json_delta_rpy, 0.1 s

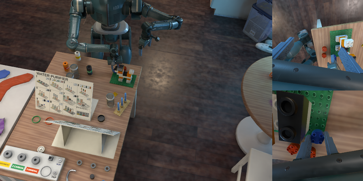R 374 53 39, 13 2 -99, 15 -99 0, 30. L 347 277 242, 0 0 -100, 83 -57 0, 110. Base. Camera 1680 146 1567, -58 4 -81, 1 100 4

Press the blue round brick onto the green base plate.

{"right": {"position": {"x": -0.8, "y": -0.8, "z": -1.9}, "grip": 0.00}}
